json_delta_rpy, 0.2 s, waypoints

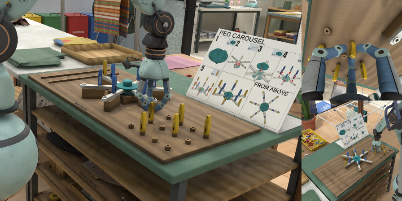R 420 -87 914, 1 0 -100, 100 0 1, 25, tips 0 -21 146, 18 10 146, -17 10 146. Base. Camera -295 -907 1302, 62 71 -32, 77 -63 8

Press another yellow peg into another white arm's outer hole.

{"arm": {"position": {"x": 0.1, "y": -0.1, "z": -8.0}, "rotation": {"roll": 0.0, "pitch": -0.1, "yaw": 0.0}, "grip": 0.13, "thumb": {"thumb_x": 0.0, "thumb_y": 2.8, "thumb_z": 0.3}, "index": {"index_x": -3.4, "index_y": -1.7, "index_z": 0.2}, "middle": {"middle_x": 2.8, "middle_y": -1.9, "middle_z": 0.7}}}
